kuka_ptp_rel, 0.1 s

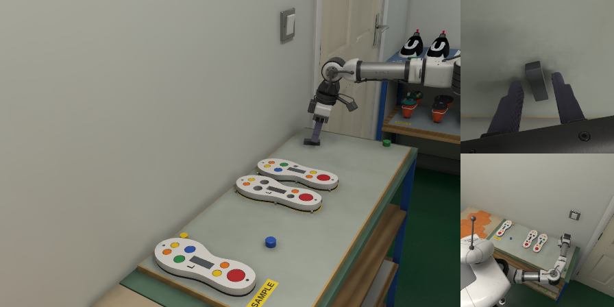R joints 49 95 -93 84 -83 75 -8, 853 -44 50, 16 14 -98, -67 74 0, 34. Torso joints 571. Base. Camera -97 833 623, 78 -45 -44, -53 -85 -5

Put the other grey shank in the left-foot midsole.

PTP_REL {A1 -0.01, A2 -0.24, A3 -0.23, A4 0.03, A5 -0.22, A6 -0.26, A7 0.03}
